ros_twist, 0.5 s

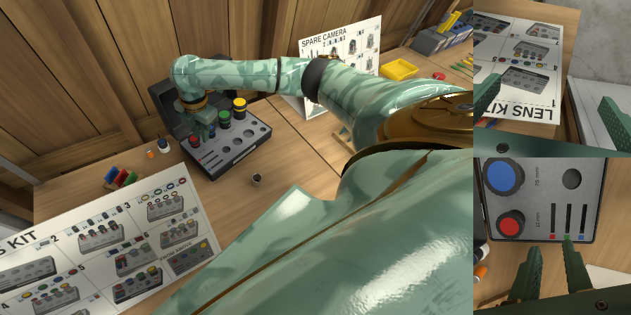R 482 -257 951, 0 1 -100, -96 -27 0, 24. L 362 264 1129, 0 1 -100, 30 95 1, 110. Base. Head -42 55. Camera 93 -53 1443, 43 -38 -82, -67 -74 0

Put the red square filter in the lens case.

right_twist: {linear: {x: 0.000, y: 0.001, z: 0.000}, angular: {x: 0.00, y: 0.00, z: 0.00}}
right_gripper: {position: 0.024}
left_twist: {linear: {x: 0.000, y: 0.000, z: 0.000}, angular: {x: 0.00, y: 0.00, z: 0.00}}
left_gripper: {position: 0.110}
cmd_vel: {linear: {x: 0.031, y: 0.112}, angular: {z: 0.419}}
head: {pan: 0.00, tilt: 0.00}
